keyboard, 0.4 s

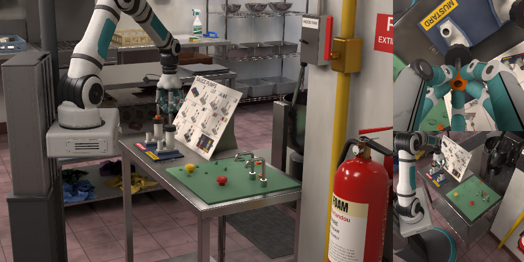R -106 564 2219, 0 100 0, 90 0 44, 19, tips 0 -17 146, 16 -6 146, 10 14 146, -11 14 145, -17 -6 146. Base. Camera 756, 0 28 96, 100 0 0

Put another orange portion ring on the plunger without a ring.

> f8 x15
